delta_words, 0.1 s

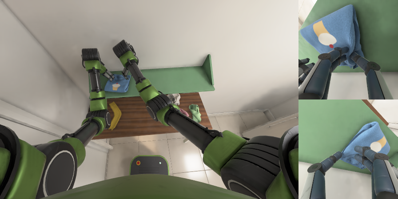R -136 582 551, -24 97 -2, -74 -19 -64, 29, tips 0 -24 145, 12 23 147, -12 22 146. L -280 612 551, 38 93 3, -80 31 51, 0, tips 0 10 147, 12 -6 147, -12 -8 148. Base. Camera 1830, 0 85 52, 100 0 0

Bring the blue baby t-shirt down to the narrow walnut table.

Rt500499500i500500501m500499500 L up 3 near 1t500473484i500521489m500522489
